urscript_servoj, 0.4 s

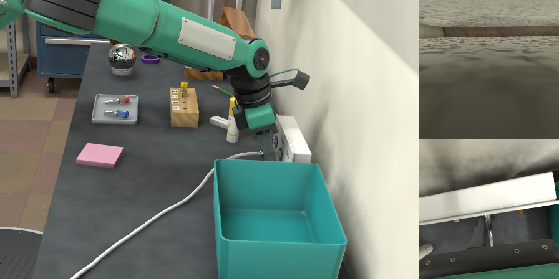R joints 92 39 -114 88 -100 50 -136, 702 -226 852, 32 11 -94, 19 -98 -5, 12. L joints 99 19 -88 73 -84 97 -125, 683 76 1086, 0 0 -100, 0 -100 0, 110. Torso joints 634. Camera 680 -1399 1424, -7 90 -43, 99 11 7
servoj([1.5994, 0.6837, -1.9943, 1.5396, -1.7531, 0.8792, -2.3677]) # right
rq_move(228) # right
servoj([1.7204, 0.3383, -1.5431, 1.2804, -1.4589, 1.6851, -2.1899]) # left
rq_move(0) # left
set_torso([0.634])

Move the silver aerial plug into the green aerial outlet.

servoj([1.6461, 0.5587, -2.0902, 1.5449, -1.9666, 1.0481, -2.2001]) # right
rq_move(255) # right
servoj([1.7196, 0.3376, -1.5433, 1.2769, -1.4591, 1.6849, -2.1925]) # left
